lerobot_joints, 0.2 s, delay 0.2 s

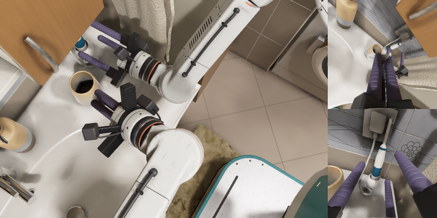R joints 109 26 41 110 -34 92 44, 756 -111 117, 100 3 -2, 3 -45 89, 81. L joints 115 37 74 129 19 89 130, 613 27 221, 84 -13 -53, 38 -55 74, 10. Torso joints 645. Camera 385 134 912, 14 -22 -96, -84 -54 0
{"right_j1.pos": 108.7, "right_j2.pos": 26.2, "right_j3.pos": 40.7, "right_j4.pos": 109.9, "right_j5.pos": -34.3, "right_j6.pos": 91.6, "right_j7.pos": 43.8, "right_grip.pos": 70, "left_j1.pos": 114.7, "left_j2.pos": 37.1, "left_j3.pos": 74.3, "left_j4.pos": 129.3, "left_j5.pos": 19.1, "left_j6.pos": 88.5, "left_j7.pos": 129.9, "left_grip.pos": 9, "t1.pos": 645.1}

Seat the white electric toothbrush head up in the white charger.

{"right_j1.pos": 114.9, "right_j2.pos": 32.6, "right_j3.pos": 36.3, "right_j4.pos": 125.6, "right_j5.pos": -40.5, "right_j6.pos": 101.5, "right_j7.pos": 39.2, "right_grip.pos": 100, "left_j1.pos": 110.9, "left_j2.pos": 32.4, "left_j3.pos": 72.0, "left_j4.pos": 123.6, "left_j5.pos": 9.0, "left_j6.pos": 87.0, "left_j7.pos": 135.0, "left_grip.pos": 0, "t1.pos": 645.0}
